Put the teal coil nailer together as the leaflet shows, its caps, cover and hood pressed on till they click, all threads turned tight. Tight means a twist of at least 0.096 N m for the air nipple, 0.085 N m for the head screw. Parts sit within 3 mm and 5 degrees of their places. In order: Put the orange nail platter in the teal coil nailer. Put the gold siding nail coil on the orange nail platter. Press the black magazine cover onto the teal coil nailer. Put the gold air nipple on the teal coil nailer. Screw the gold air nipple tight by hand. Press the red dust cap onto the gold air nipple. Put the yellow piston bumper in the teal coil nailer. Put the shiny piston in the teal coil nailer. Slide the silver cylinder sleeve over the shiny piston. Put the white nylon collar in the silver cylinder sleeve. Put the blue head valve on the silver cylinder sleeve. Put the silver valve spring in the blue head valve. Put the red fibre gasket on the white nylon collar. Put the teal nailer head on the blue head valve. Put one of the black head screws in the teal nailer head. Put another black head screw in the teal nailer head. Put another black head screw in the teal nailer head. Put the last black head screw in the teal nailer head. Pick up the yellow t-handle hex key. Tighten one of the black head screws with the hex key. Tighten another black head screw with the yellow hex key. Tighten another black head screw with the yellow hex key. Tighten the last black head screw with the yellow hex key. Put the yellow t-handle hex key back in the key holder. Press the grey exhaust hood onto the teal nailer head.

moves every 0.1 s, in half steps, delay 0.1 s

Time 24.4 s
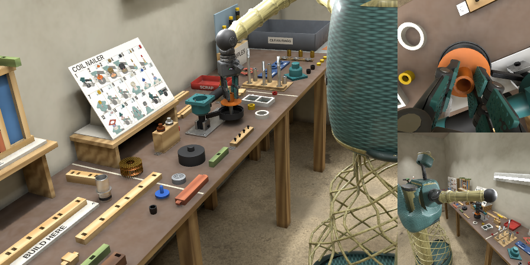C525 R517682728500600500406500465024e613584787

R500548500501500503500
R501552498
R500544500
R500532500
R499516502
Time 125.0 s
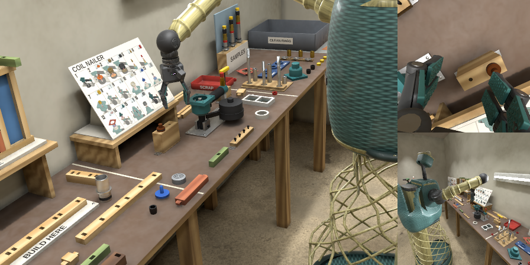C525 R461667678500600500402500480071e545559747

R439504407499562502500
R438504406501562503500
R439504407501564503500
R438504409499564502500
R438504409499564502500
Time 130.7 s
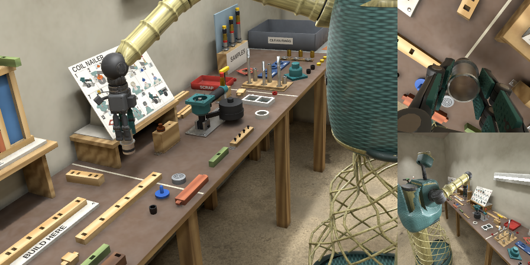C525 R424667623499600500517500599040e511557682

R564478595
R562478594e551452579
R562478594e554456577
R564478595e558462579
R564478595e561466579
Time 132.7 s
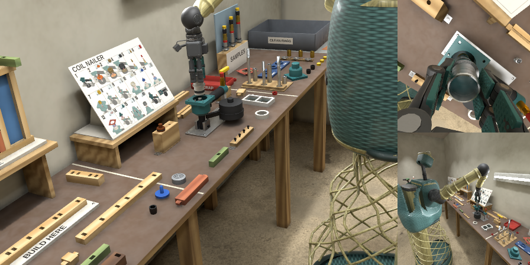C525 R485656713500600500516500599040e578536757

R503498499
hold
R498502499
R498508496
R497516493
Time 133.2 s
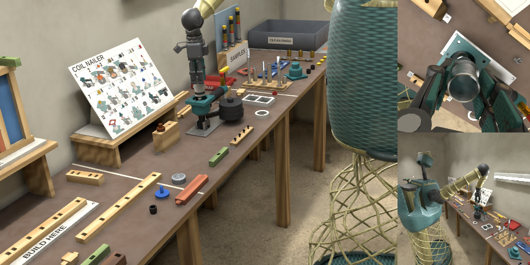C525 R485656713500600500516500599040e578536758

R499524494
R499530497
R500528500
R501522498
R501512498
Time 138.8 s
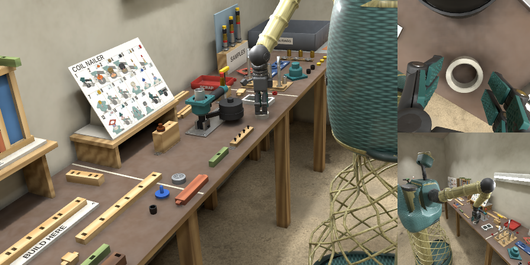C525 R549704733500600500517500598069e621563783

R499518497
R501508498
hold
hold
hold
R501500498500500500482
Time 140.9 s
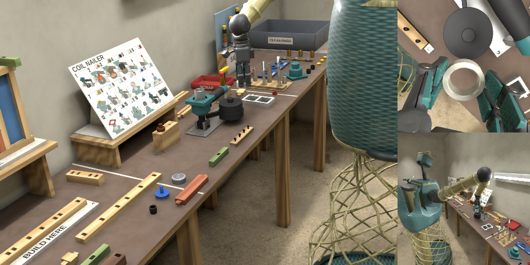C525 R529668731501600500492500600056e618543774

R405462473499482502500
R405464470501482503500
R406464464501484503500
R410464459499484502500
R413474454499484502500
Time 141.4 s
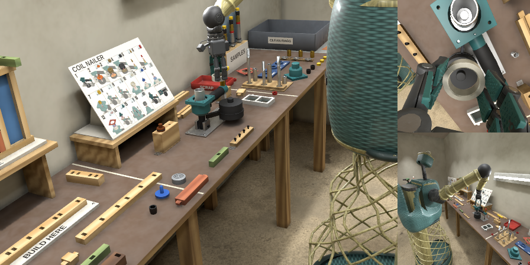C525 R503657723500600500475500597056e596537766

R417490452499486502500
R436512460499490502500
R465534477501494503500
R488536492
hold
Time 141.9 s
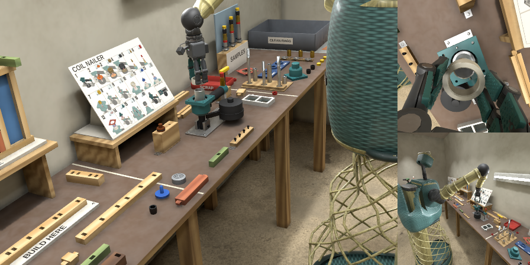C525 R485655713501600500465500594056e577537757

R500502500500500500500
hold
R501500498
hold
hold
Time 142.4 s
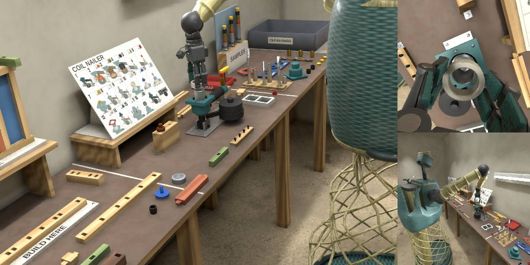C525 R484659712500600500464500593056e576537757

R503500499
hold
hold
hold
R500510500
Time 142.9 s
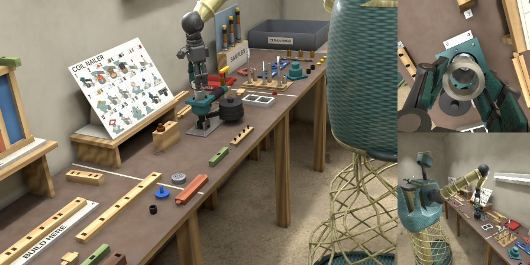C525 R485659712500600500464500593056e576537757

R500522500
R498526499
R498522499
R500512500
hold
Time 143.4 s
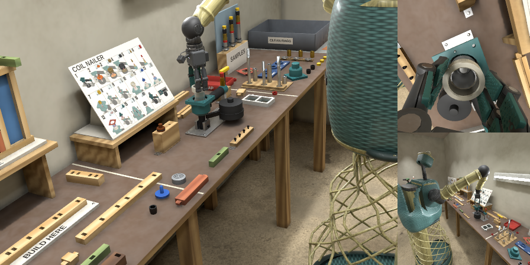C525 R485664712500600500464500593056e573539757

R501500498
hold
hold
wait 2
R498498499
hold
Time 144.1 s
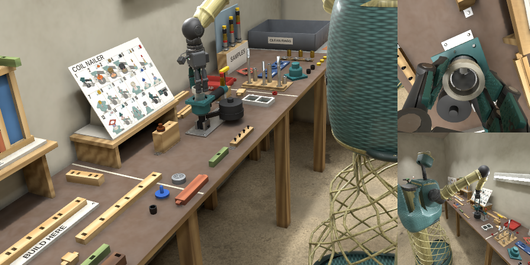C525 R485665712500600500464500593056e573540757

hold
hold
R501520498
R501542498
R500548500
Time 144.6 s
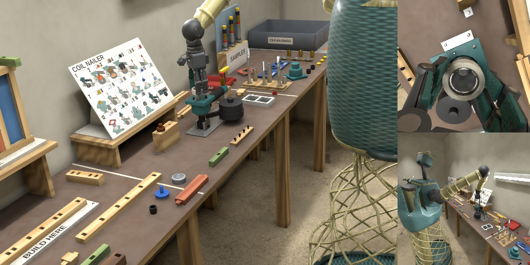C525 R485668712500600500464500593056e572540757

R497536501
R500520500
hold
hold
R500506500
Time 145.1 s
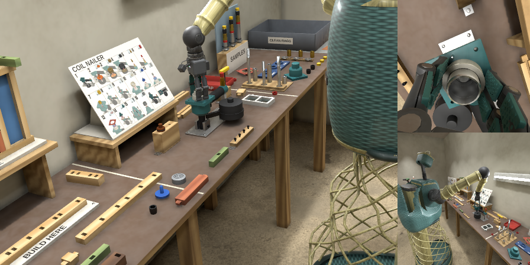C525 R484673712500600500464500593057e569543757

R500500500
R501498503
R501500503
R499500502
R497500501
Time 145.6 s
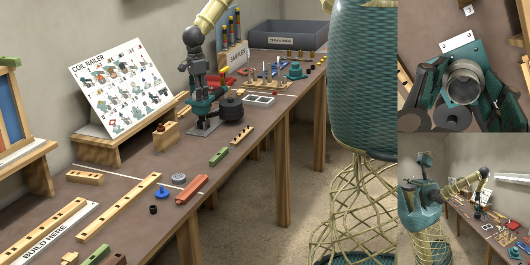C525 R484673712500600500464500593056e570543757

R497500498
hold
R501500496
hold
R504500498
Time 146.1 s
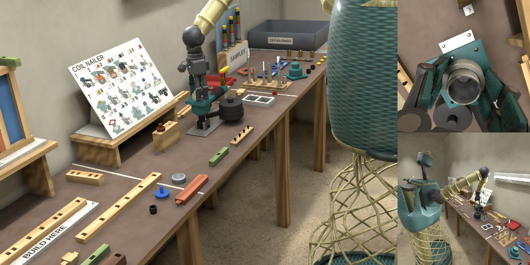C525 R485673712500600500464500593056e569543757

R506500499
R503500502
R499500504
R498500503
R495500504500500500500
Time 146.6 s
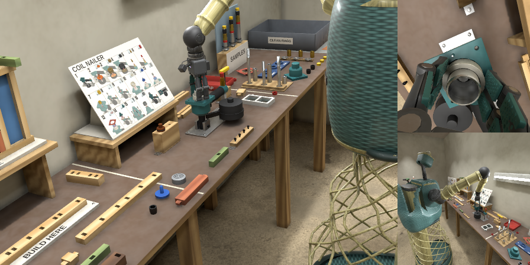C525 R485673713500600500464500593056e570543757

R494500501
R493500500
R494500498
R495500497
R497500498
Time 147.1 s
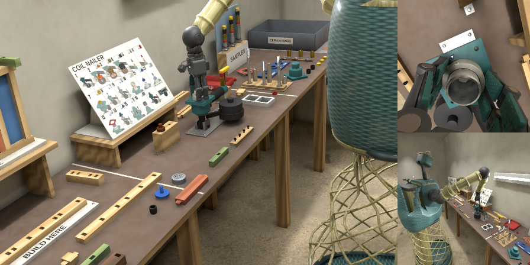C525 R485673712501600500464501593056e569543757

R499500502
R499504502
R499508502
hold
hold
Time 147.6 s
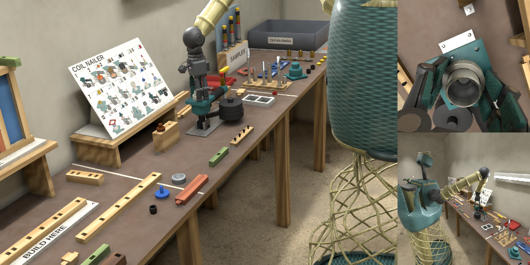C525 R485674712500600500464500593056e569544757

R498504499500500500512
hold
hold
R500500500
hold
hold
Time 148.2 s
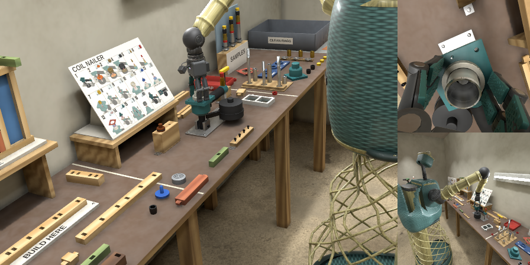C525 R485674712500600500464500593069e569544757

R499472497
R499444494e522472496
R494420477500504500500
R489420455500508500510
R481444427500510500500
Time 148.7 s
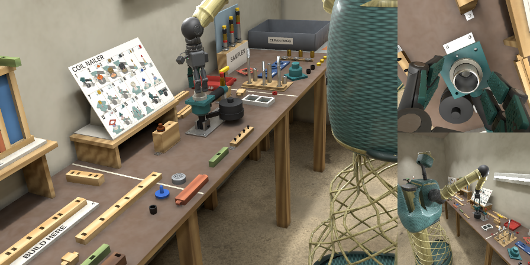C525 R484662709500600500466500594069e572539756

R474478408501512498500
R471506399501514498500
R471518396500514500500
R472522397499514502500
R474524399499512502500
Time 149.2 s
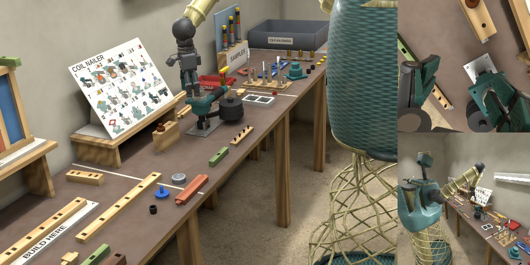C525 R477659685500600500478500597079e559532741

R474526399500512500500e429498422
R471526399500512500500e433500420
R472524397497512501500e438504420
R473524400497512501500
R473524400499514502500
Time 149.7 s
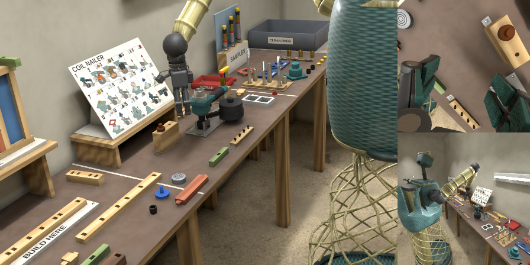C525 R469666657500600500489500599079e541531720

R473524400499512502500
R474524399500512500500
R474524399500512500500
R473524400499512502500
R473524400499514502500e461520411
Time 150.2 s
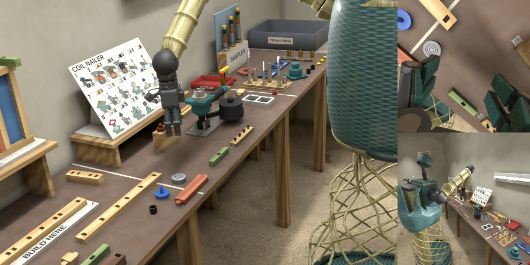C525 R462673630501600500501500600079e526536697

R473524400500514500500e463522408
R472524397500512500500
R473524400499512502500
R473528403499510502500
R476540410499508502500
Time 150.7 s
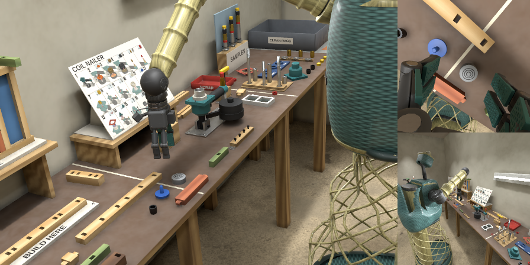C525 R454679603501600500513500599079e516543674

R480554422499506502500
R487556451499504502500
R494548479e488530468
R499528497e496514485
hold
